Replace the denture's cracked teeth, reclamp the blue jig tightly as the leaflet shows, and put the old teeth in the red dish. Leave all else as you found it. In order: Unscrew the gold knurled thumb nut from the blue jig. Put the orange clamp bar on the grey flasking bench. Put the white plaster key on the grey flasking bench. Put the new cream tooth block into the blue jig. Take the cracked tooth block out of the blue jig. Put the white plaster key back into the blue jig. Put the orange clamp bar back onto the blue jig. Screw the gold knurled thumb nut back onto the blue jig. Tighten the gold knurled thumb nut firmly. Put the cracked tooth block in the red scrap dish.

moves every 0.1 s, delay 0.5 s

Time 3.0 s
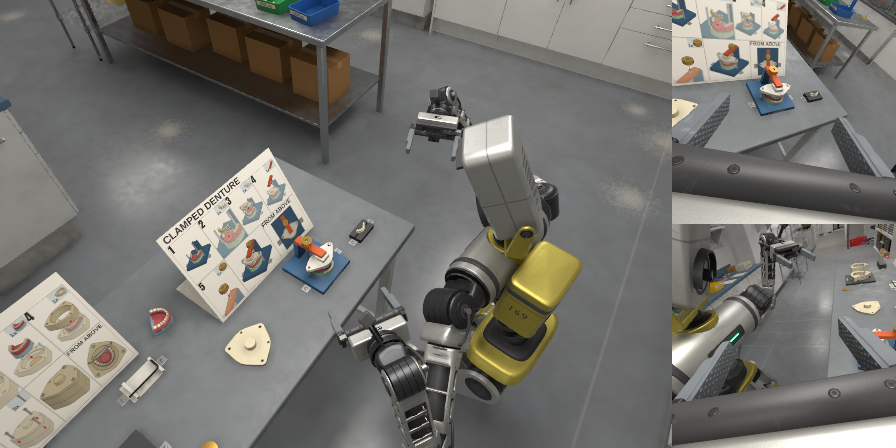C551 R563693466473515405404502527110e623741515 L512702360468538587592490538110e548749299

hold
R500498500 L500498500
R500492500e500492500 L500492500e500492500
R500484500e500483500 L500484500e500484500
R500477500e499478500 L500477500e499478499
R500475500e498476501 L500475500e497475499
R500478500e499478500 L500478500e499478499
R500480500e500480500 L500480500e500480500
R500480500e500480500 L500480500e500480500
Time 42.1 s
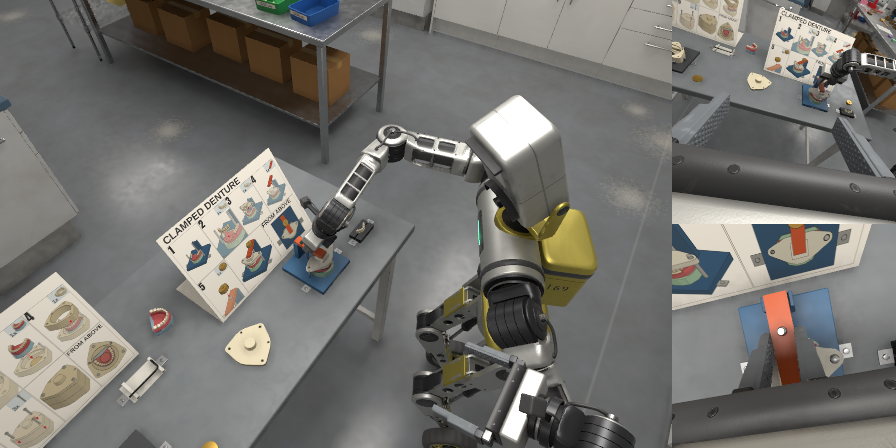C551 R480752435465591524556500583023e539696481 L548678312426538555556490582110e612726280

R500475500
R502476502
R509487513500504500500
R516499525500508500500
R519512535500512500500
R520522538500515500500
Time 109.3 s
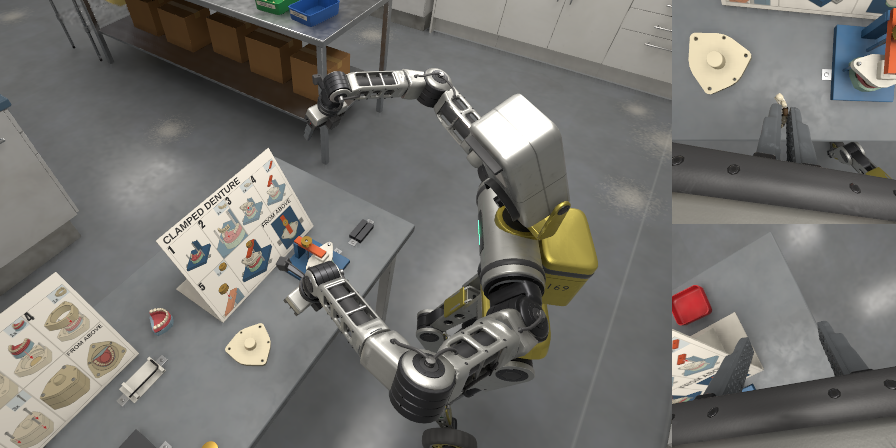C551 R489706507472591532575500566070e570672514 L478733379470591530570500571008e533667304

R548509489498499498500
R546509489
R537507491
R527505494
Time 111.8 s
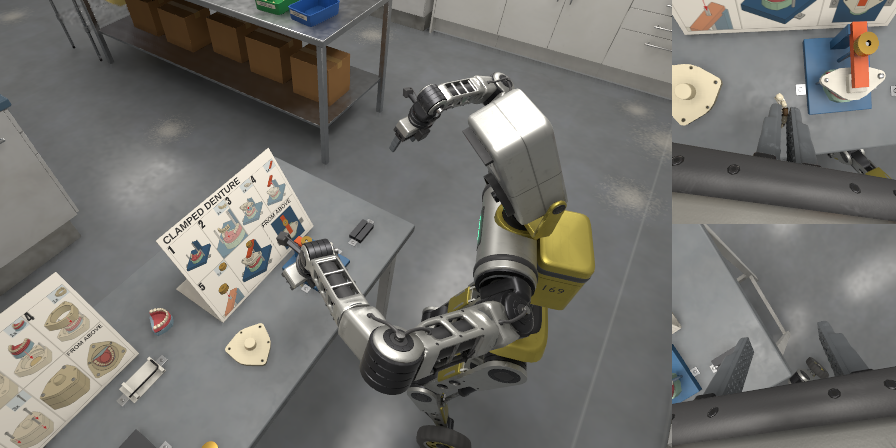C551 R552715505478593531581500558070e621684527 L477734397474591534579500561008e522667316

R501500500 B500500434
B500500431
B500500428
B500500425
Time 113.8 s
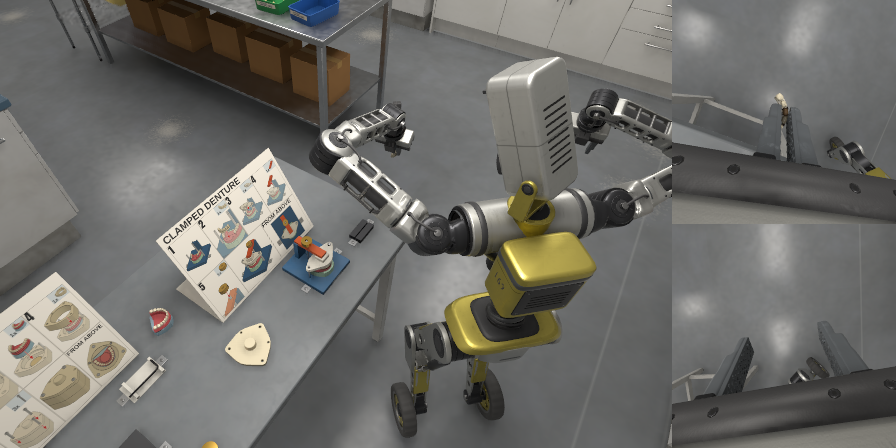C551 R682715497518593533588500452070e733684445 L553734518519591538590500455008e499667442

B500500429
B500500432
B500500434
B500500438
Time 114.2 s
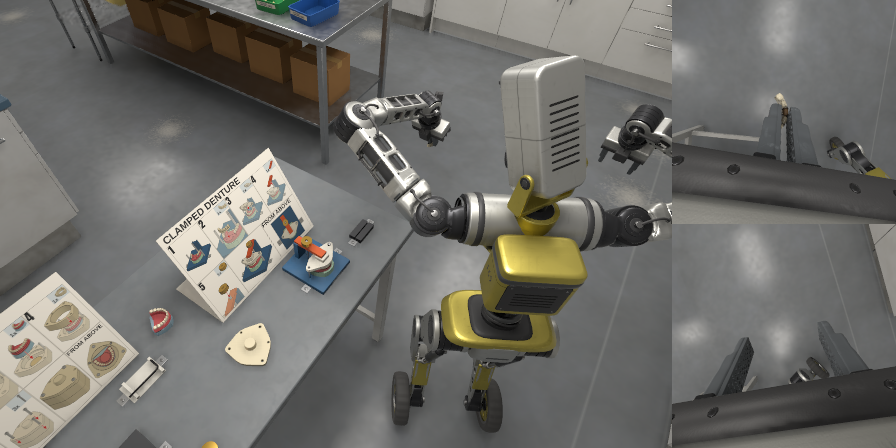C551 R705715476526593528573500432070e741684413 L585734529528591532576500435008e514667469

B500500442
B500500446
B500500450
B500500454
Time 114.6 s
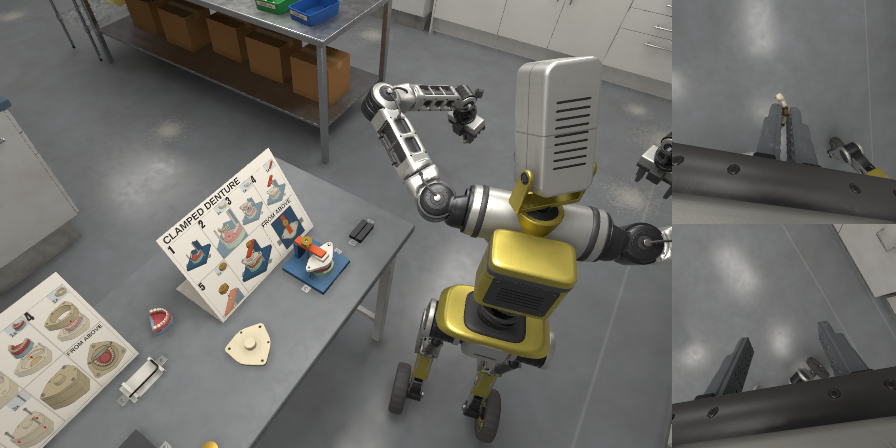C551 R720715454531593521556500417070e741684384 L614734531534591525559500420008e532667488

R500500501 L499500500 B500500458
B500500463
B500500469
B500500474
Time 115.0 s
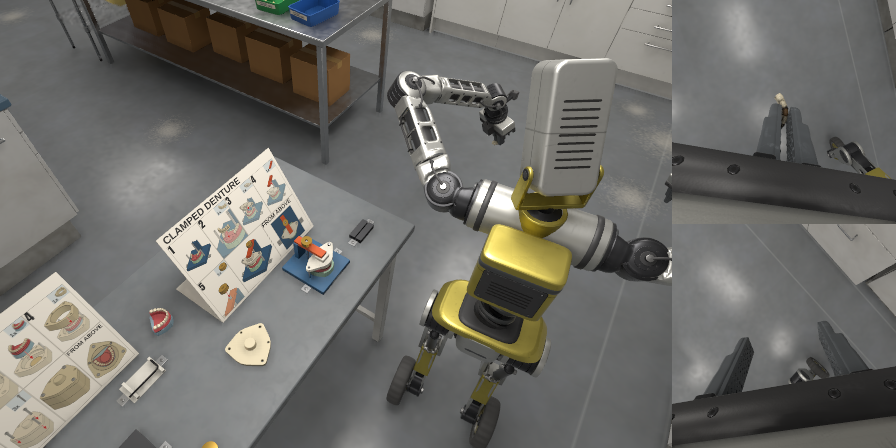C551 R729715433535593515540500408070e737684361 L639734528538591518544500410008e550667501

B500500478
B500500483
R500500501 L499500500 B500500488
B500500494
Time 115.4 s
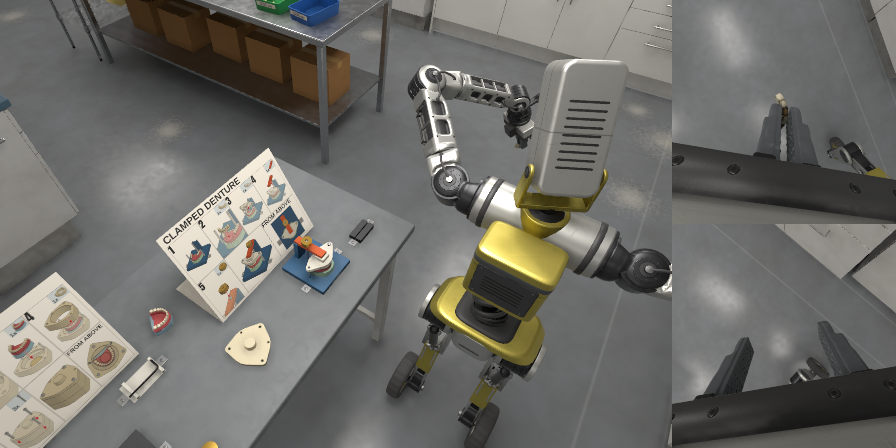C551 R732715417536593510528500404070e731684345 L656734524540591513532500405008e564667508

B501500500
B505500506
L500500501 B512500513
R500501501 B519500520
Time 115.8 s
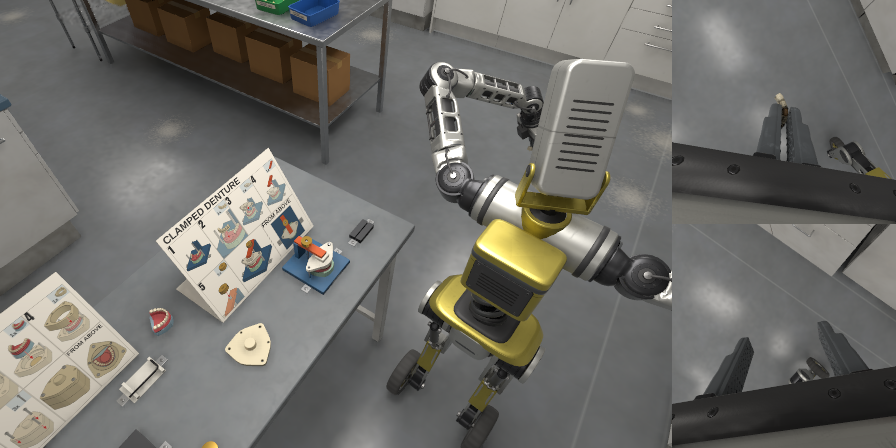C551 R734715409537593508521500402070e727684337 L664734520541591511525500403008e572667511

B526501527
R500500501500499500500 B532501533
L499500501 B538501540
B544502546
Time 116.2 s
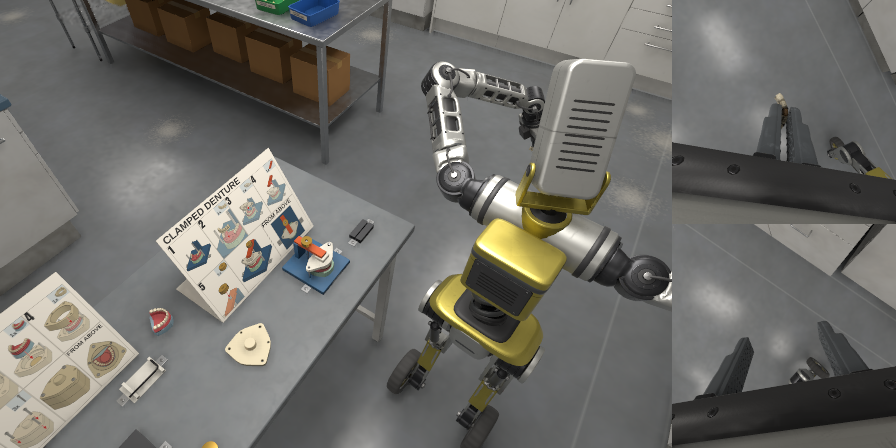C551 R734715409537593508521500402070e727684337 L665733520541591510525500403008e572667512

B549502551
R500500502 B553503556
B557503561
B561504565
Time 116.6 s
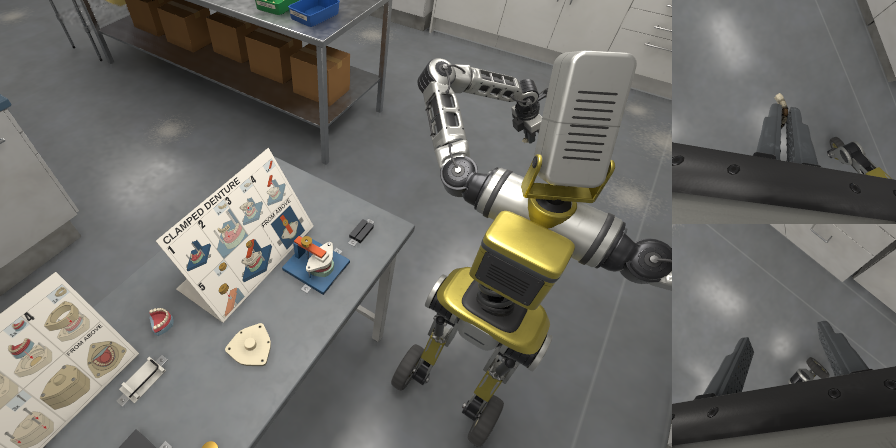C551 R739715427536592511529500404070e739684355 L662733533540591514532500405008e570667517

B564504568
B567504571
L499501500500499500500 B569505573
B571505575
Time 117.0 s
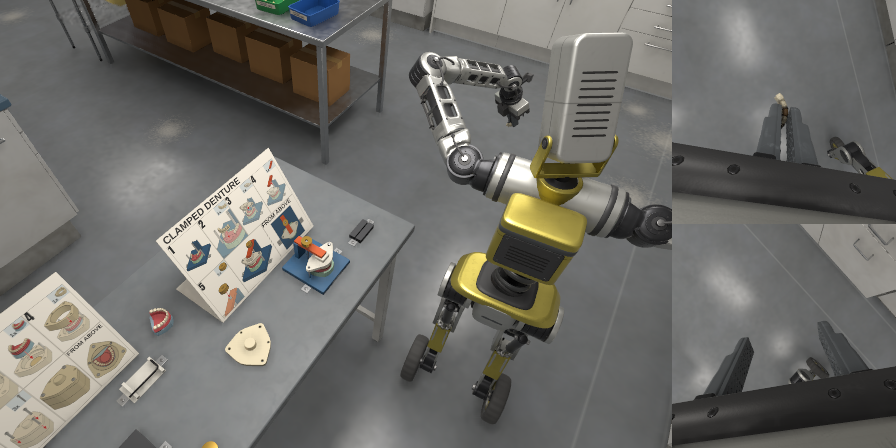C551 R746715464534593517544500410070e756684392 L652733556537591520547500411008e564667526

R499500501 B571505576
B571505576
B571505575
B570505574
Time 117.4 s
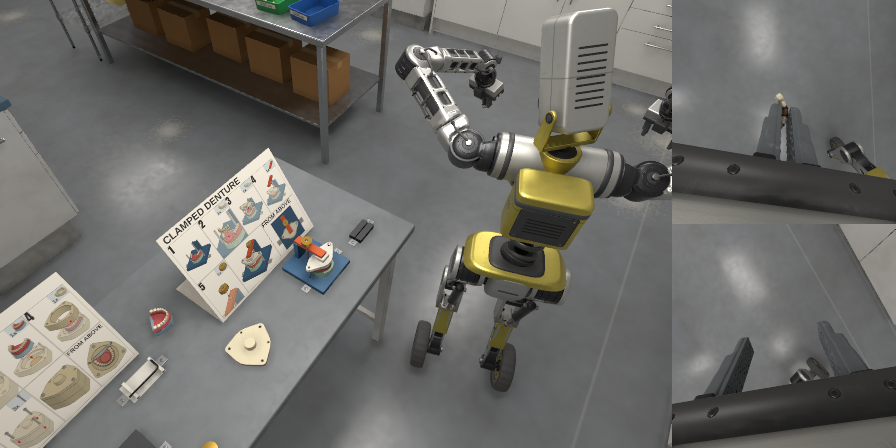C551 R745715514530593523562500421070e771684446 L635733584533591527564500423008e555667537

B568505572
B565504570
B562504567
B559503563
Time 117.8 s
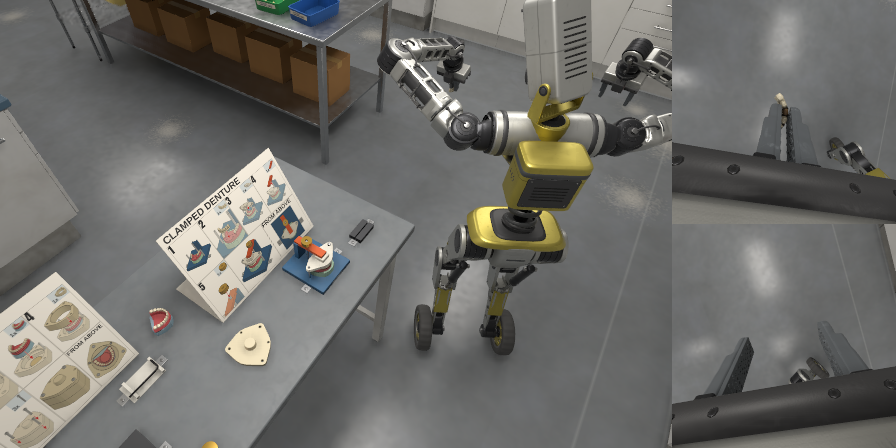C551 R733715568524593529578500438070e773684507 L609734611525591534581500441008e542667546

B555503558
B551503553
B546502548
L500499500 B540501543
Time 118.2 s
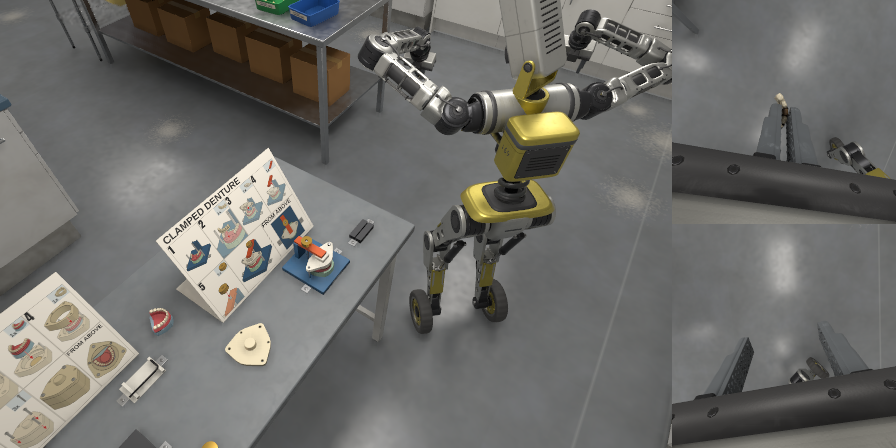C551 R709715616517593534590500456070e761684566 L578734630517591539592500460008e528667551

R501500499 L501499500 B534501537
B528501530
B522500523
R501500499 B515500516
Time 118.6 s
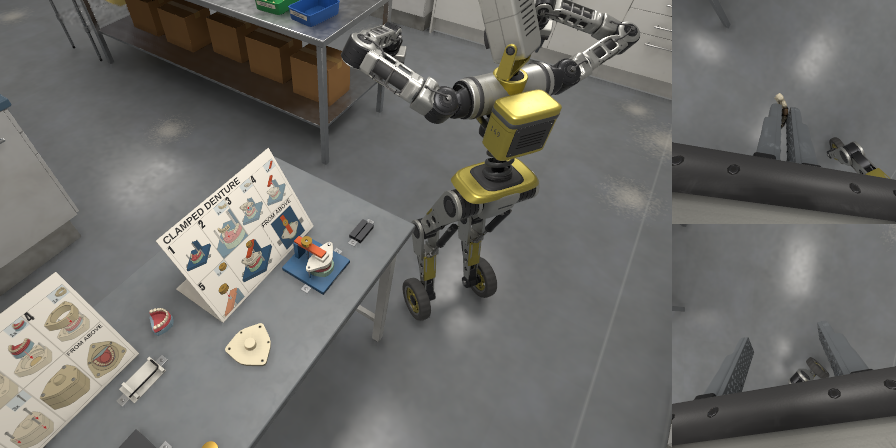C551 R682715650510593536596500474070e743684610 L551734640510591541597500477008e516667554

R502500499 L502499500500501500500 B508500509
L501499500 B504500505
B504500507
B508500516
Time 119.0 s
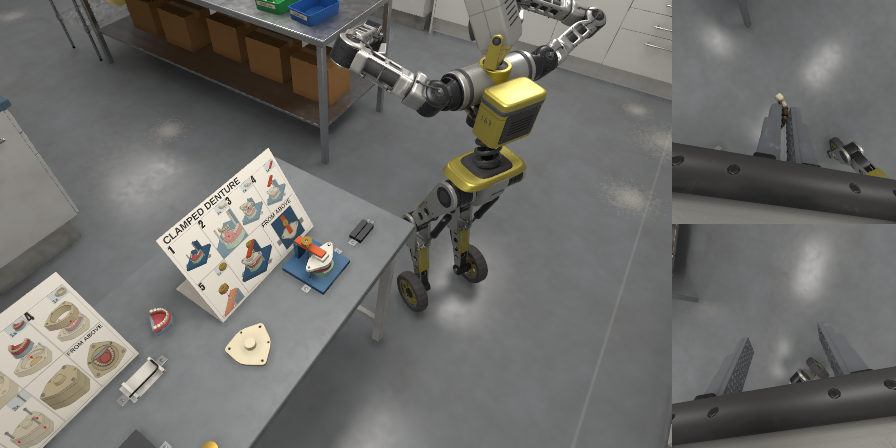C551 R662715668506593537599500485070e727684636 L533734644505591542599500489008e508667554

B513500526
L499501500 B519501535
R499500501 B523501544
B527501552
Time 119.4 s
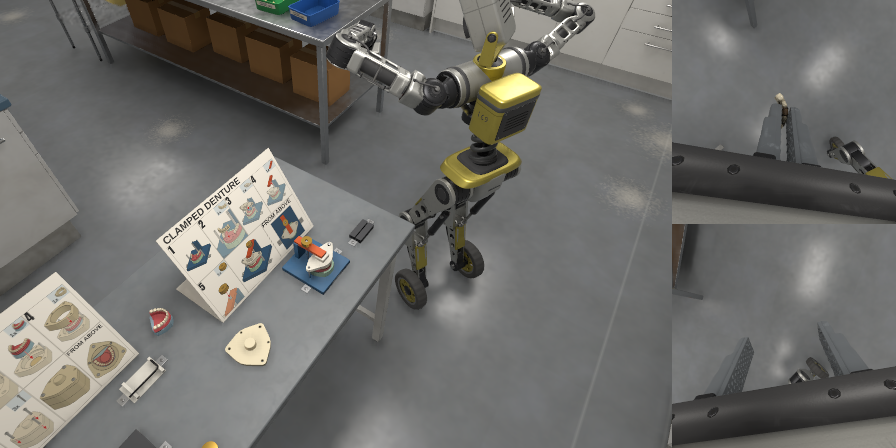C551 R656715673505593538599500488070e722684643 L528733644504591542600500491008e506667554

R499500500 B531501558
R499500500 L499500500 B534502564
L499501500500499500500 B536503570
L499500499 B538503574
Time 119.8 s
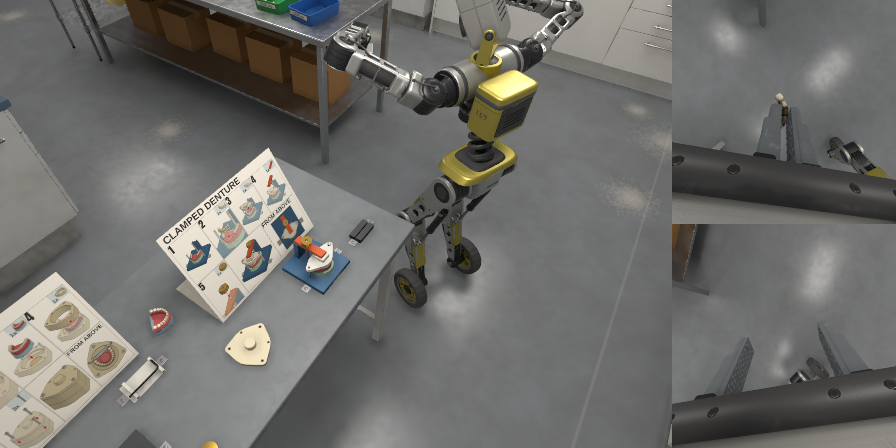C551 R644715679502592538600500496070e712684654 L519733641501591542600500499008e503667550

B539503577
L500500500 B540503578
B541503579
R499500499 B541503579
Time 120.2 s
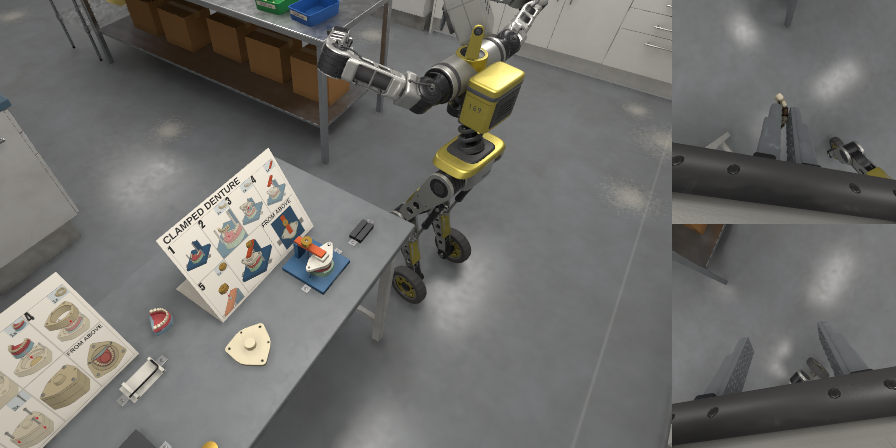C551 R614715692495593538599500513070e686684679 L497733632493591542599500516008e498667539

B540503577
B538502574
B536502570
B534502566
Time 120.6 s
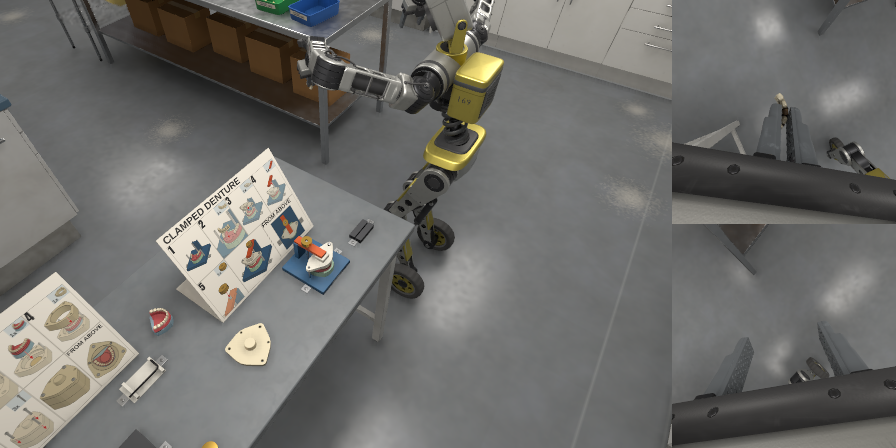C551 R572715699487593535593500536070e644684703 L472733613483591539592500540008e495667523

B531502560
R501499500 B527501552
B523501544
B519501536
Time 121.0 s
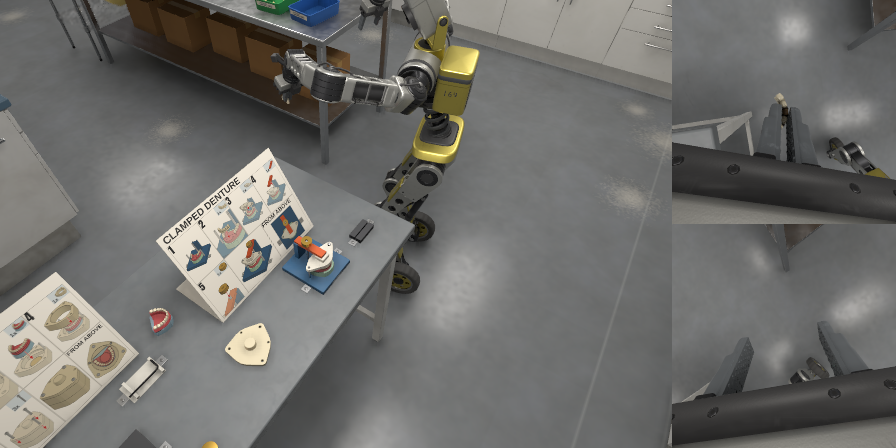C551 R528715696479593531582500557070e598684717 L452734589475591534580500560008e495667507

L500500501 B514501528
R501500500 B509500519
B504500509
L501499501500501500500
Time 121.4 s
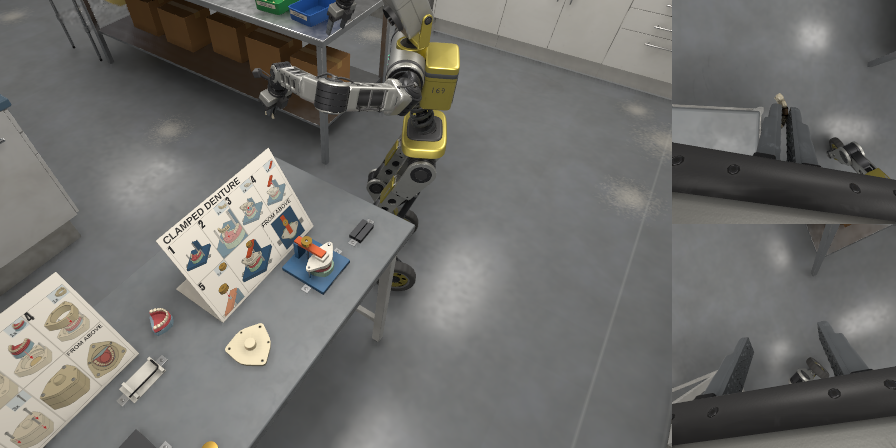C551 R495715686473593527570500571070e560684720 L440734567469591529567500574008e498667495

R501500501
L500500500
hold
hold
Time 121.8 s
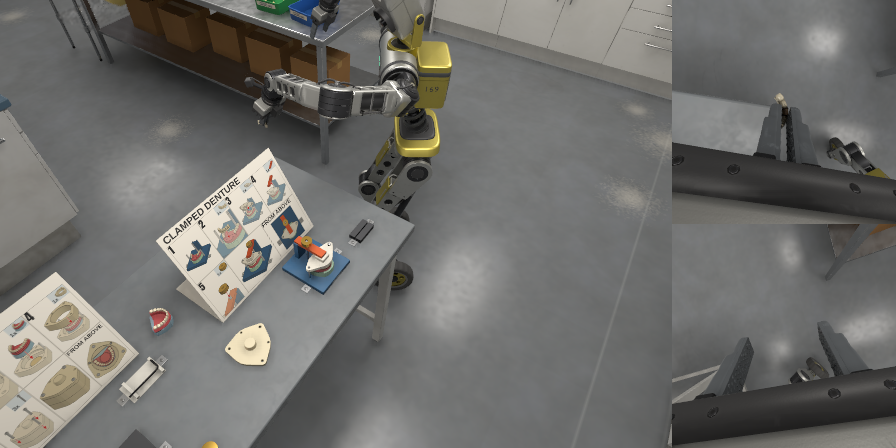C551 R481715679471593524563500577070e542684719 L436734556466591526560500580008e500667489

hold
L496502490500498500500
L490505479500493500500
L484509467501480501500e504513489
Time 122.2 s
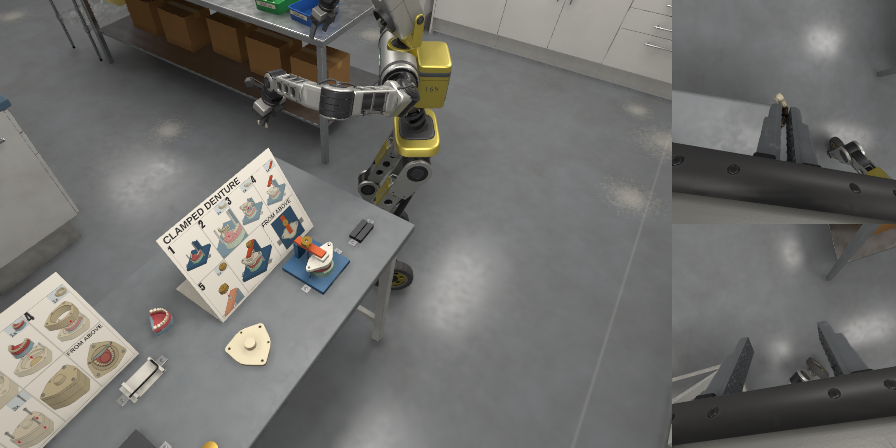C551 R481715680471593524563500578070e542684719 L436733556467591526561500579008e500667489

L479511458501466502500e503518488
L478511453500458503500
L478511452500455503500e497508499
L479511452500454503500e493509503
L480512451499454502500
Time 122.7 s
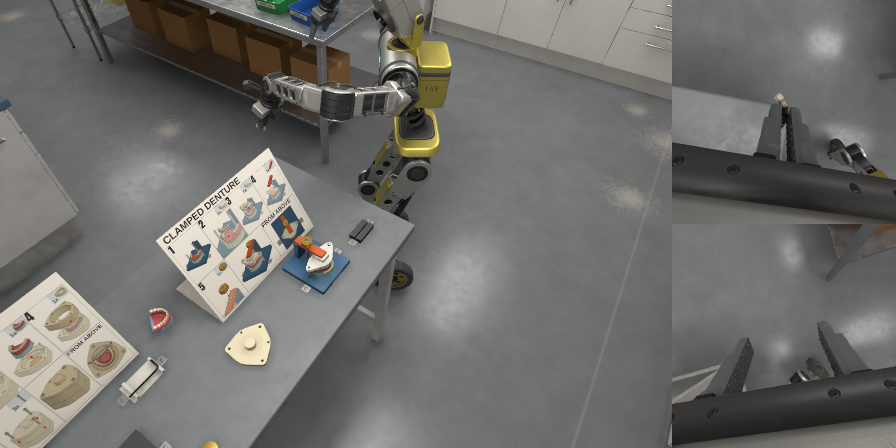C551 R481715680471593524563500578070e541684719 L434734552465591524557500582008e501668487

L481511451498454502500
L482510452498454503500
L483511453497454503500
L484511454497455502500e478517524
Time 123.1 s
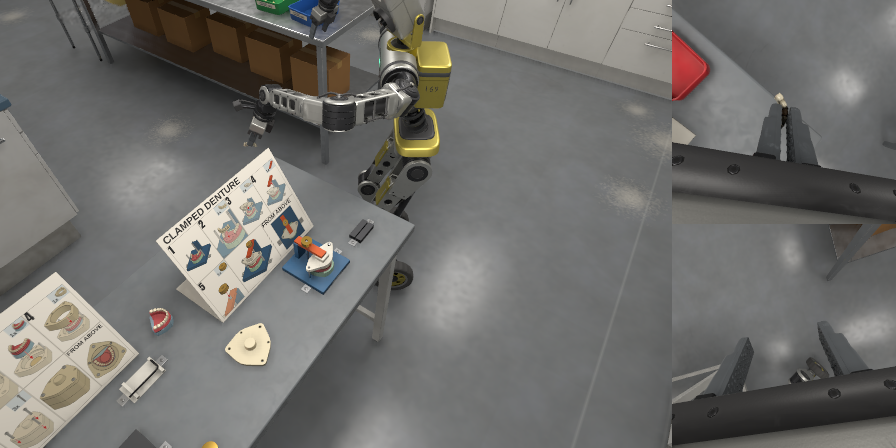C551 R481715680471592524563500578070e541684719 L425739532454589501502499600008e502674484

L486513458498460501500e478523525
L488516463498466500500e479525529
L491517473498477500500e483523526
L494518486499489501500e490517516
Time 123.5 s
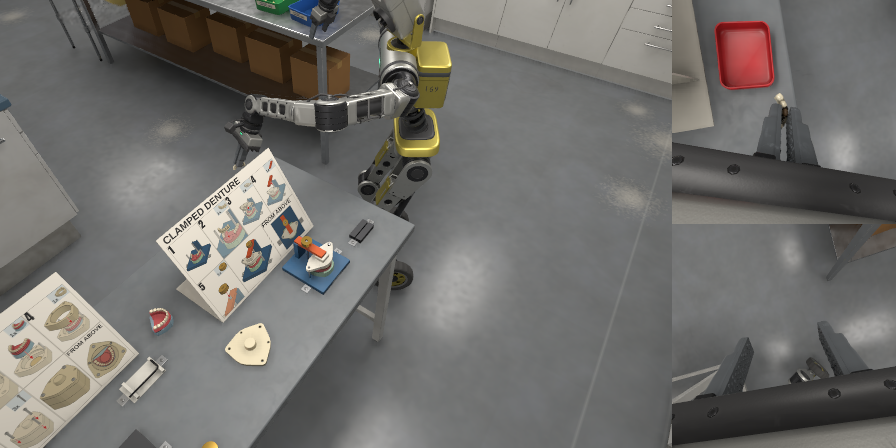C551 R481715680471593524563500578070e541684719 L417744510462587469436500577008e496677489

L497513494
L499506498
hold
hold
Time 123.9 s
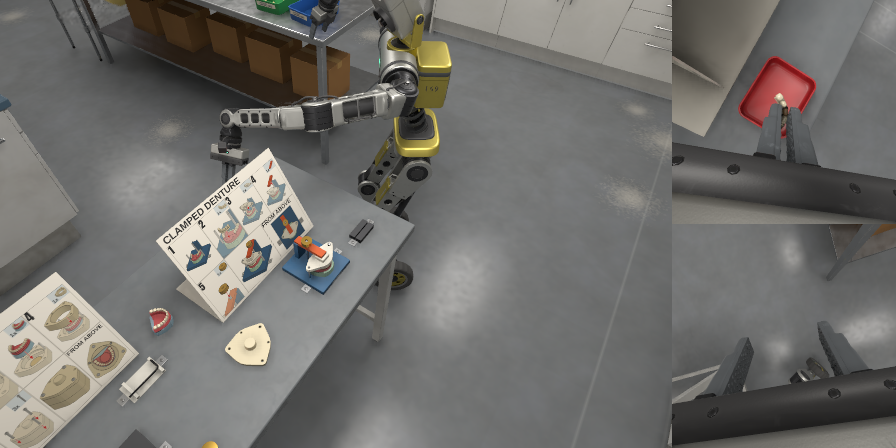C551 R481715679471592524563500578070e541684719 L411750491487585449404501526008e486686500

L500507498499497500500
L501516496497494500500
L501525495495492500500
L501528495495492501500
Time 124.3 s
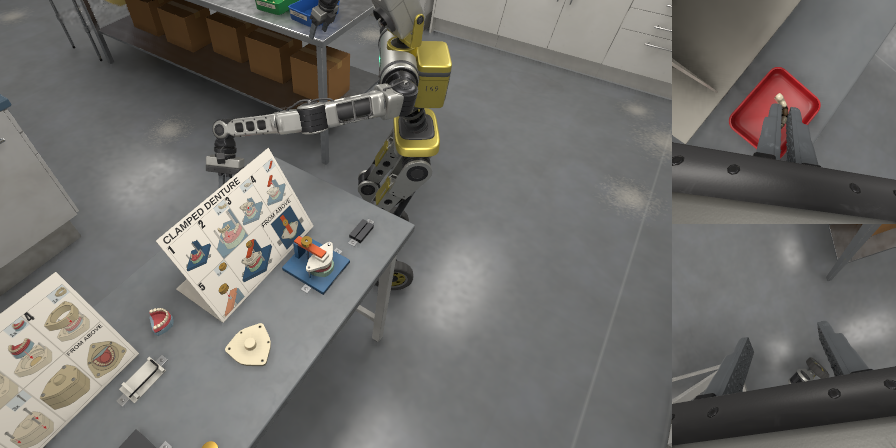C551 R481715679471592524563500578070e541684719 L410756487491585447401500517008e483691504

L501524497497495501500
L500515499
L500508500
L500504500
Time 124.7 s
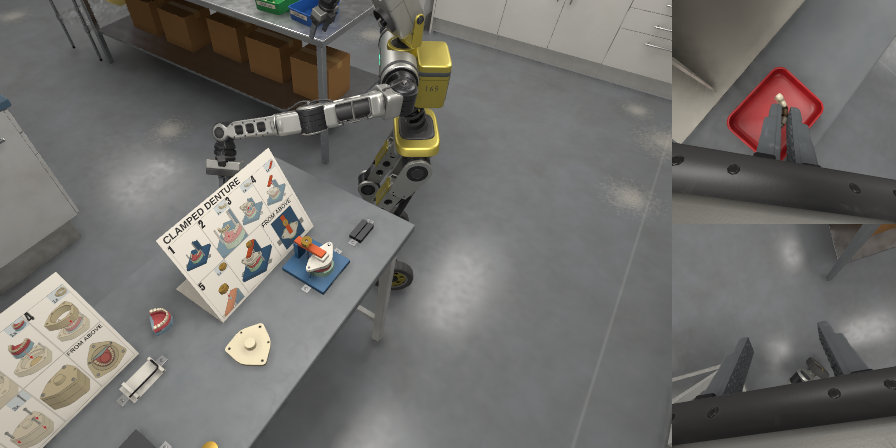C551 R481715679471593524563500578070e541684719 L410759486493584445401500512008e482694507

L500503500
L500503500501500499520
hold
L500502500500500500500
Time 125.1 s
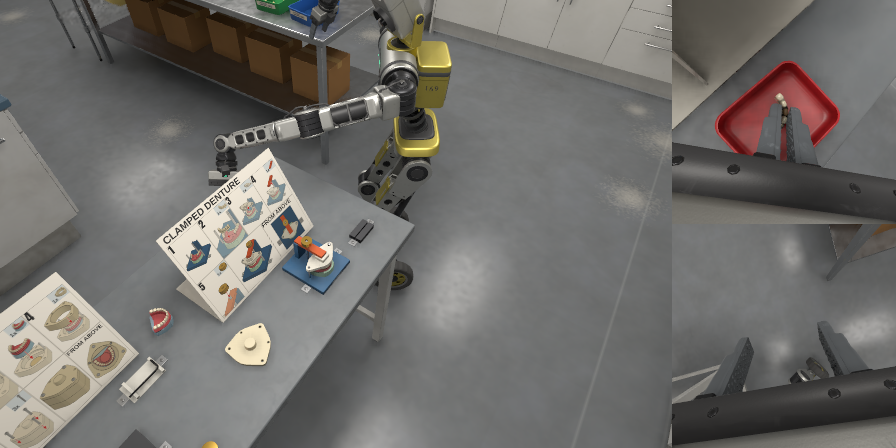C551 R481715679471593524563500578070e541684719 L410769484497581441400500504008e480702513

hold
L500499500
hold
hold
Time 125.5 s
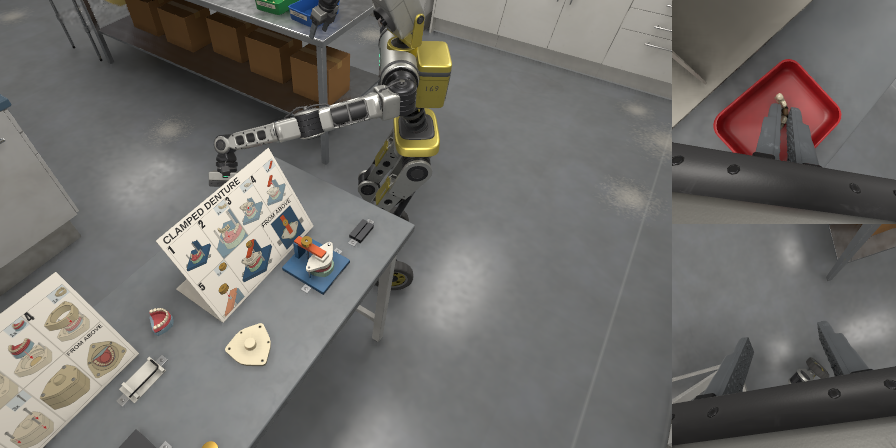C551 R481715680471592524563500578070e541684719 L410770484498581441400500504022e480703514

hold
L500491500
L500482500500500500540
L500474502500500500540
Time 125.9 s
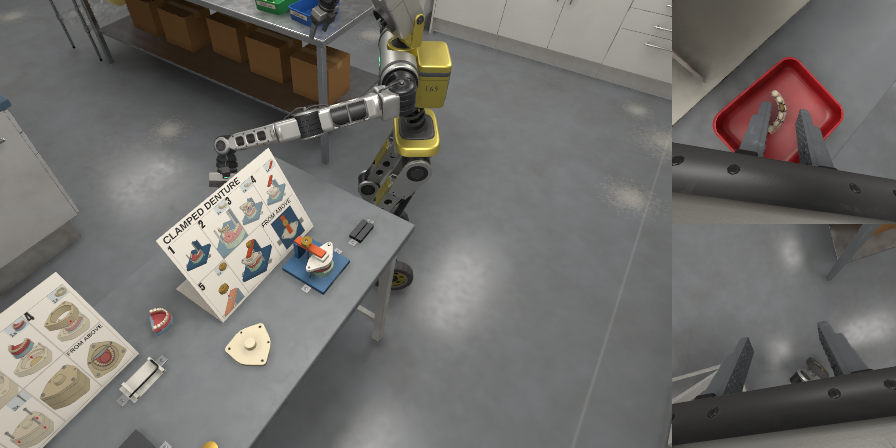C551 R481715680471593524563500578070e541684719 L410770484498581441400500504028e480703514

L501470505500500500540
L503467514500500500516
L505466524
L507468530
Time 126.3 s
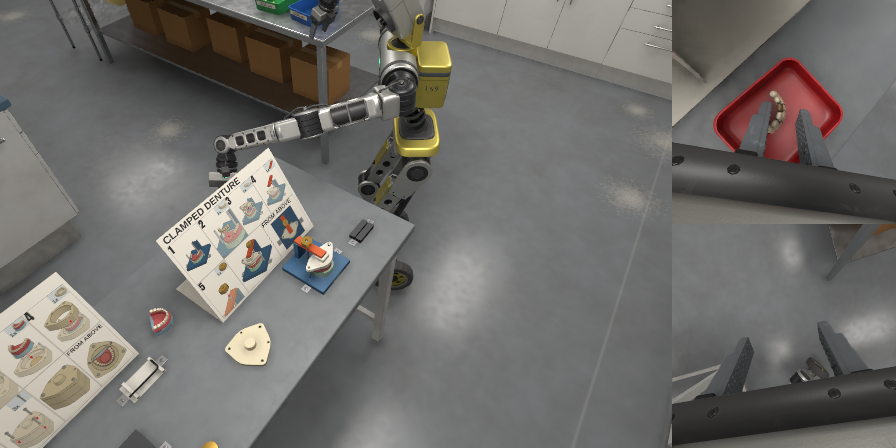C551 R481715680471593524563500578070e541684719 L410769484498581441400500504028e480702513

L507474533
L506481527
L504487519
L502494510
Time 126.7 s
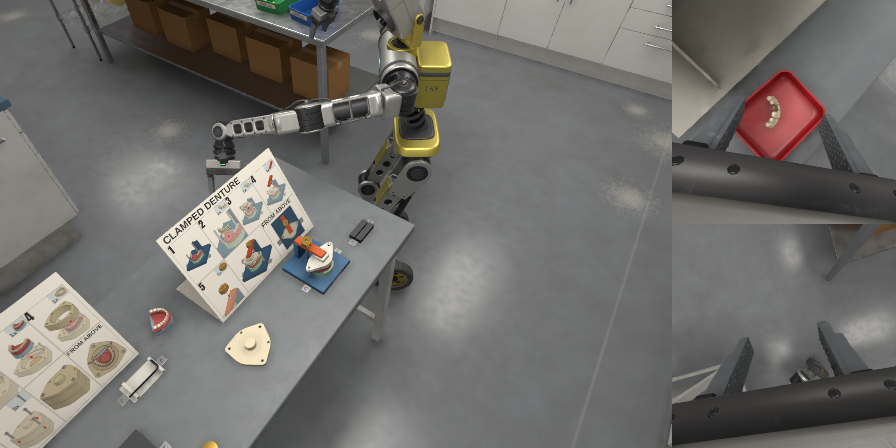C551 R481715679471593524563500578070e541684719 L411756488497581441400500505080e481693509

hold
hold
hold
hold
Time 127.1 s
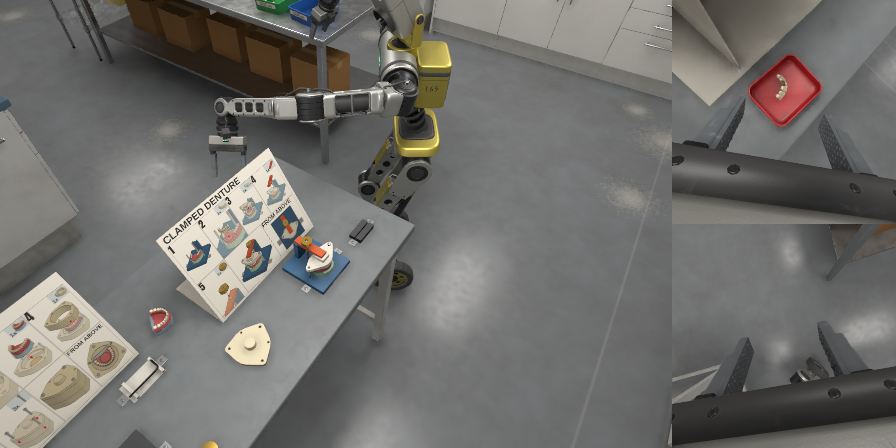C551 R481715680471593524563500578070e541684719 L413744501497581441400500505080e482685510

hold
hold
hold
hold
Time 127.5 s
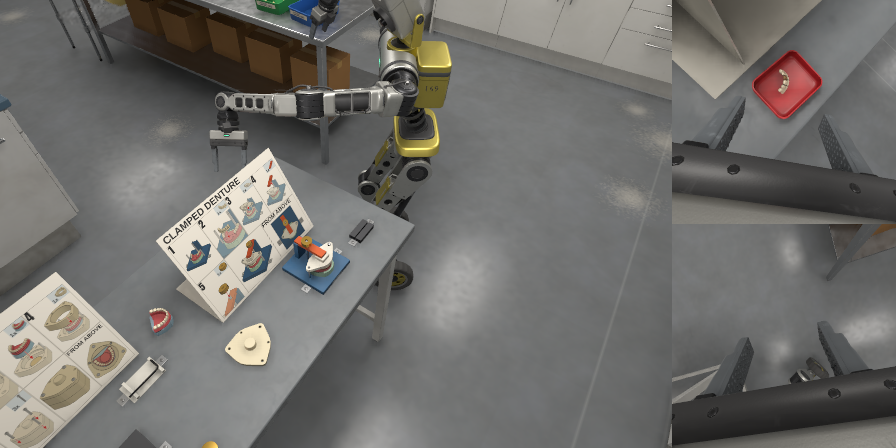C551 R481715679471593524563500578070e541684719 L414743503497581441400500504080e481684511

hold
hold
hold
hold
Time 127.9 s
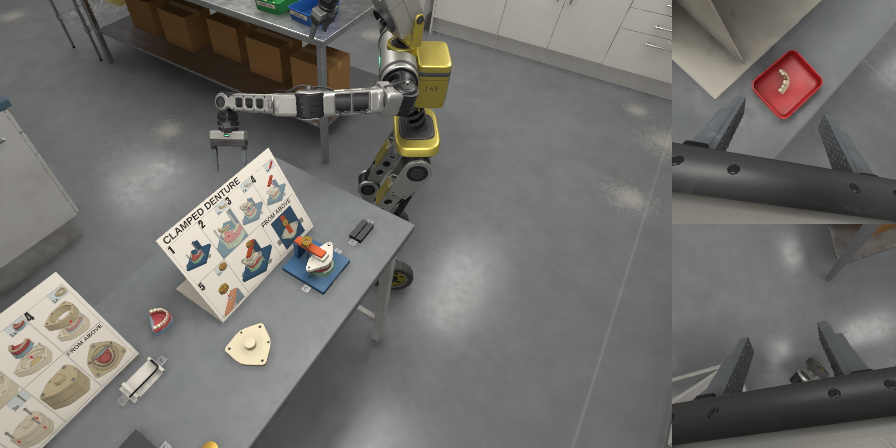C551 R481715679471593524563500578070e541684719 L414743503497581441400500504080e481684511

hold
hold
hold
hold
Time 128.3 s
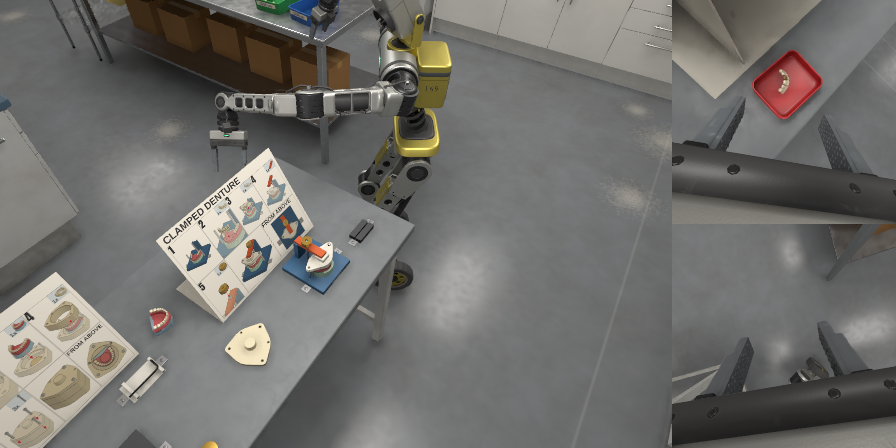C551 R481715679471593524563500578070e541684719 L414743503497581441400500504080e481684511

done
